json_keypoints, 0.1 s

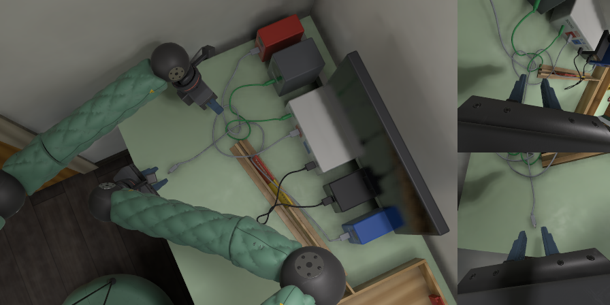R 648 20 864, 52 -24 -82, -42 -91 0, 31. L 876 -39 929, -2 -53 -85, -43 -76 49, 31. Base. Camera 597 -188 2133, 15 5 -99, 42 -91 2
{"right": {"points": [585.7, 48.6, 962.7, 658.8, 42.8, 864.4, 637.6, -3.1, 864.4]}, "left": {"points": [878.6, 24.2, 1030.9, 864.9, -58.8, 941.7, 886.7, -20.0, 916.8]}, "base": [0.0, 0.0, 0.000]}

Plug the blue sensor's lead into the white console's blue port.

{"right": {"points": [589.8, 45.8, 954.9, 662.9, 40.7, 856.5, 642.1, -5.5, 856.6]}, "left": {"points": [878.7, 24.3, 1030.9, 864.9, -58.6, 941.6, 886.7, -19.8, 916.8]}}
